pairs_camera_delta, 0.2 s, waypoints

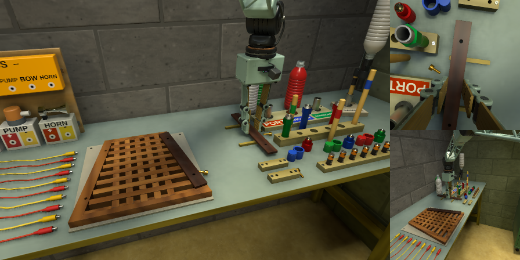R 199 -17 809, 2 87 50, -96 15 -22, 33. Base. Camera 429, -2 -87 -50

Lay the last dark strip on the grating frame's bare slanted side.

position x=-9 y=-20 z=-16 rotation rx=+0.1 ry=-0.1 rz=-0.1 grip=-32 | base forward=+0 left=+0 turn_left=+0.0
